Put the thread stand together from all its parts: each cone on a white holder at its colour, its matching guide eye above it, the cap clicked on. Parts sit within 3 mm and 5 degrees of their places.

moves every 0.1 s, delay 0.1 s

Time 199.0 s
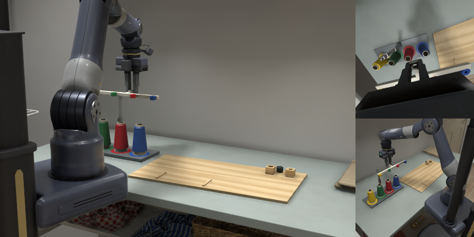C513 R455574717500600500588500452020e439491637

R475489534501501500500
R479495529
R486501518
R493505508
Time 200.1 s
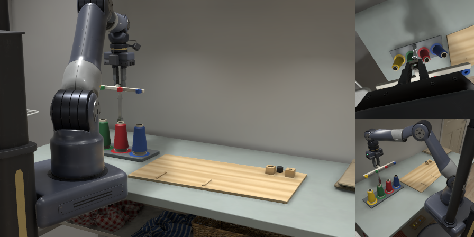C513 R445573730500600500587500452020e436498647

hold
R500499498
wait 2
R500500499
R500502499501500499500
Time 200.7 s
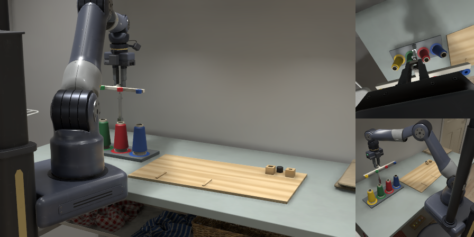C513 R445574730500600500587500452020e436498647

R500503499
R500503499
R500504499
R500504499
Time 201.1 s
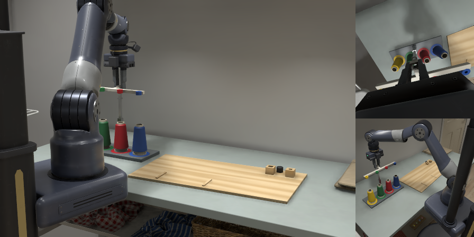C513 R445576730501600501587499452020e436498647

R500504499
R500505498
R501505498
R501505499
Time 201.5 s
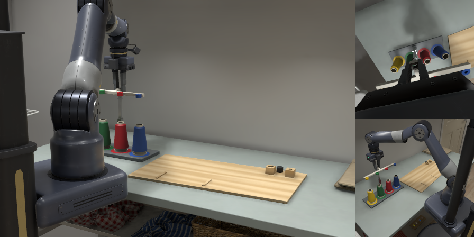C513 R445578730501600501587499452020e436498647

R500505499
R500504499
R500504499
R500505498
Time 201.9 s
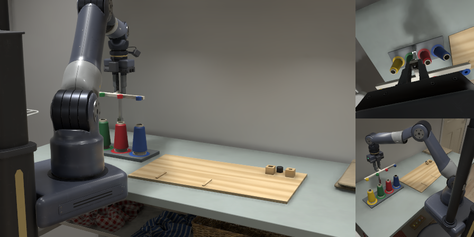C513 R445580730501600501587499452020e436499648

R500505498
R500504499
R500503499
hold
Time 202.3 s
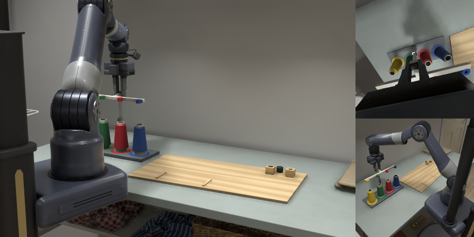C513 R445583730501600501587499452020e436499648

hold
R501500499501500500520
hold
hold
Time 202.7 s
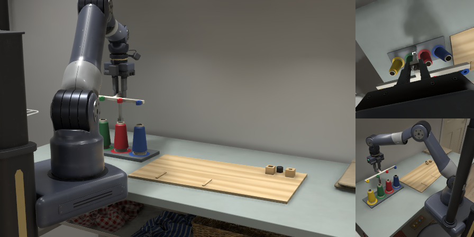C513 R445583730501600502587500452037e436499648

hold
hold
hold
R500490499
R502481498500501500500
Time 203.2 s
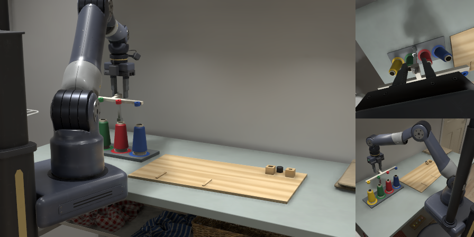C513 R445582730501600502587500452040e436499648

R510474493500503500500
R520474487500505500500
R533483481500507500500
R542496476499509500500
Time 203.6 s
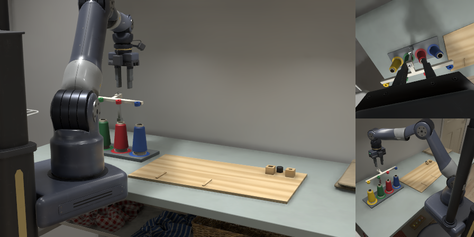C513 R454572725501600502584500445040e439495643

R545506474500511500500
R545511474500511500500
R545513474500510500500
R544514475500510500500
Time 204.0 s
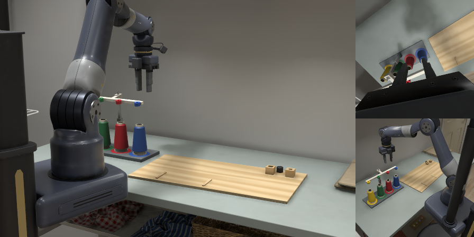C513 R476577713501600501573500431040e447492637

R544514474500511500500
R544515474500511500500
R544515474500510500500
R544515475500510500500
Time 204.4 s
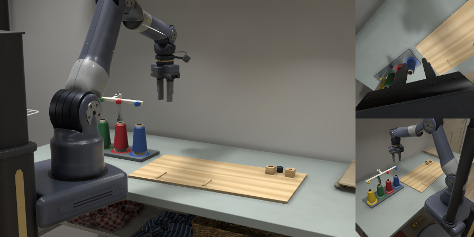C513 R493583704501600501562500422040e455493634

R544515475500510500500
R543515475499510499500
R543515475499511499500
R544515475500511500500
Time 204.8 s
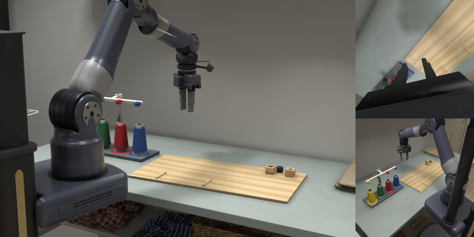C513 R515591692501600500547500412040e465496633

R545515474500510500500
R544515475500510500500
R543515475500510499500
R544515474500511499500
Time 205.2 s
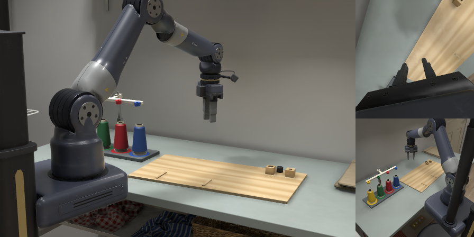C513 R535598681501600500533500406040e476501631

R544515475500511500500
R543515475500510500500
R543515475500510499500
R544515475500510499500
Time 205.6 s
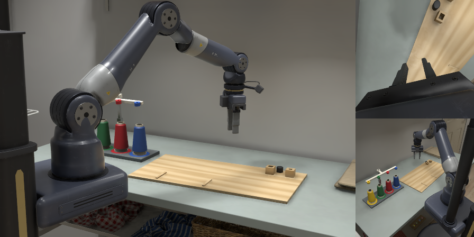C513 R552604671500600500519500402040e488509628

R544515475500510500500
R543516475500511500500
R543518475500511500500
R540519477500509499500
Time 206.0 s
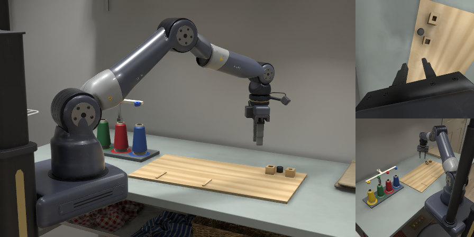C513 R573613660500600500502500400040e501522625

R535520480500508499500
R527519484500507500500
R517516490500504500500
R508512495500502499500
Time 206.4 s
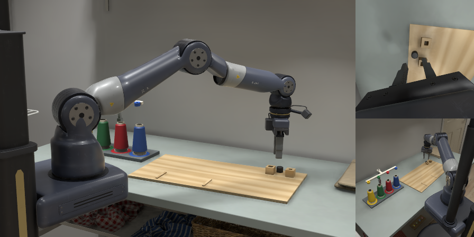C513 R583620654499600500494500400040e509536622

R502505499
hold
hold
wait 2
R498499500
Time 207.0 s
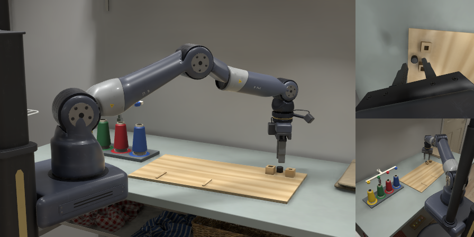C513 R584622654500600500493500400040e509537622

hold
hold
R499499500
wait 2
R500505500
R500510499
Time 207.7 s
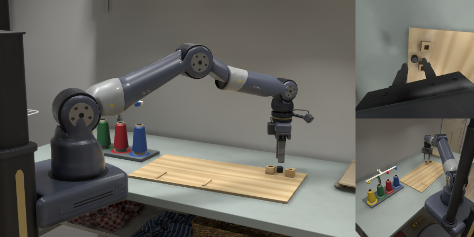C513 R584622654500600500493500400040e509538623

R500515499
R500517499
R500515500
R499509500
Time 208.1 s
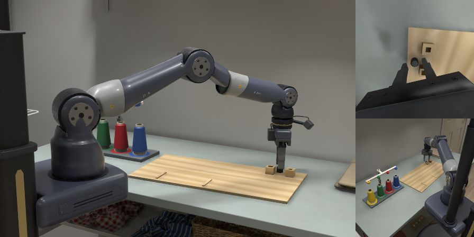C513 R584629654500600500493500400040e511542623

R499504500
hold
hold
R499499499
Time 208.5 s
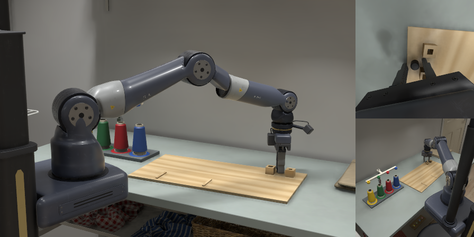C513 R584631654500600500493500400040e511542623

hold
R499499499500500500460
hold
hold
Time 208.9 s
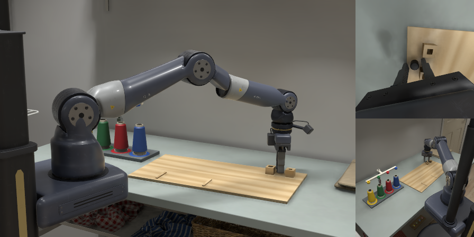C513 R584631654500600500493500400026e511542623

hold
hold
hold
R500499500
hold
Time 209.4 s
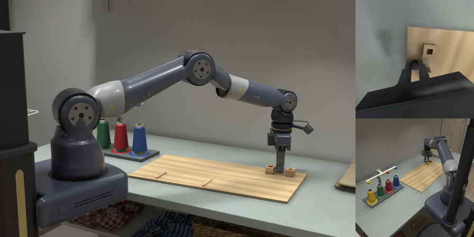C513 R584631654500600500493500400020e511542623

hold
hold
R499491500
R497480501
R490467504500498500500
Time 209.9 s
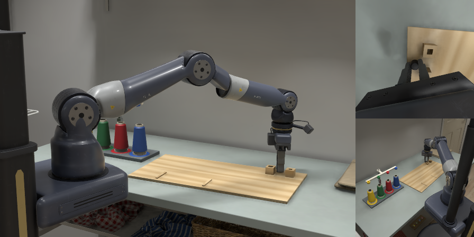C513 R584628654500600500493500400020e510540623

R482459508500496500500
R473459513500494500500
R465465518500492500500
R459472521500490500500
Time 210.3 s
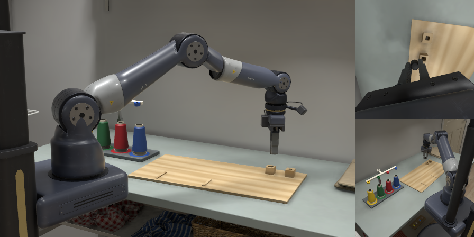C513 R575612658501600500500500400020e501523624

R457478522500490500500
R456482522500490500500
R454484523500489499500
R453484523501489499500
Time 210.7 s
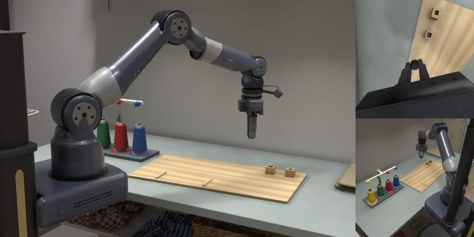C513 R554602670502600500518500402020e488509627

R454484523501490500500
R455484523500490500500
R455485522500489500500
R454485522500489500500
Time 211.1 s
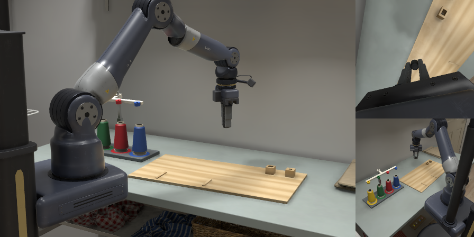C513 R536597679503600501531500405020e476500629

R454485523500489500500
R455484523501490500500
R455485523501490500500
R455485523500489500500
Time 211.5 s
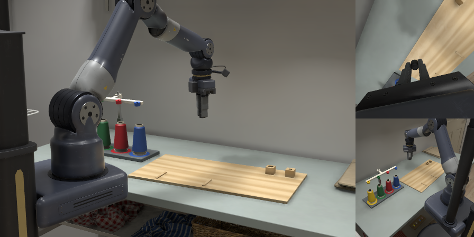C513 R514589691503600502548500412020e464494630

R455485523500489500500
R454485523501490500500
R455485522501490500500
R455485522501489500500
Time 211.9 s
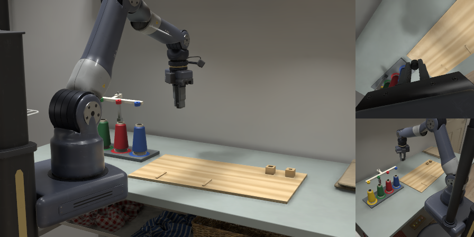C513 R496584700504600503560500420020e454491631

R456484523501490500500
R455484523501490500500
R455485523501489500500
R456485522500489500500
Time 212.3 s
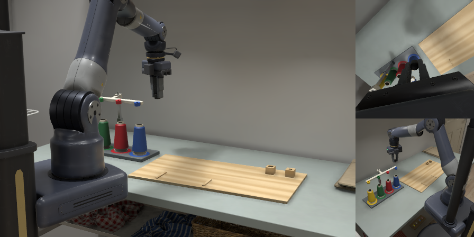C513 R477577710504600504572500430020e446490633

R455486523500490500500
R454487523501490500500
R456489522501489500500
R460493520501490500500
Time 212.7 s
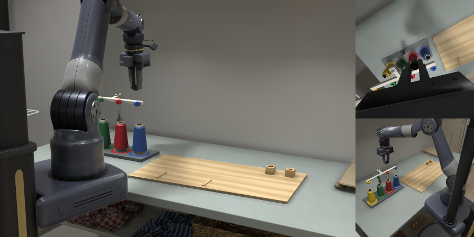C513 R454571722504600505583500445020e438491638

R467499517501492500500
R479504511501495500500
R490506504
R497505500
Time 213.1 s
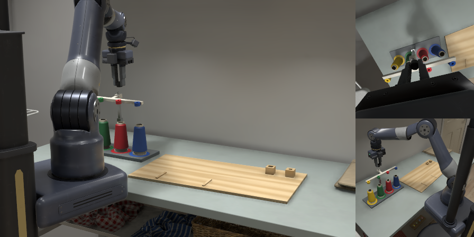C513 R444572727504600506587500451020e435494641

hold
hold
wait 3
R501499498
R502499498500499500500
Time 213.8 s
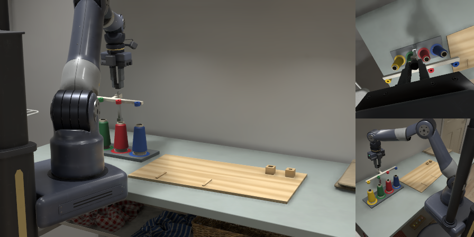C513 R444573727504600507587500451020e434494641

hold
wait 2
R499500499
R499502498
R499504498
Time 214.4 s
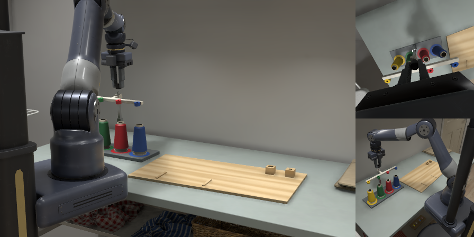C513 R444573727504600506588500452020e435494641

R500503499
R500504500
R500504499
R500504499
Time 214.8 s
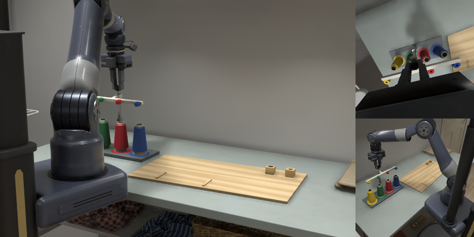C513 R444575727504600506588500452020e435494642

R501504499
R501505499
R500505499
R500504499
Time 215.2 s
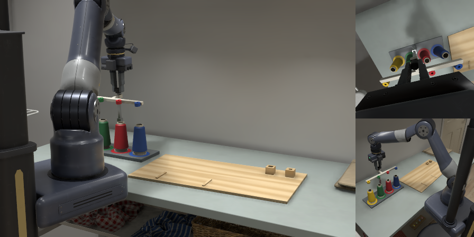C513 R444578727504600506588500452020e435495643

R500504499
R501506499
R501508499
R501510499
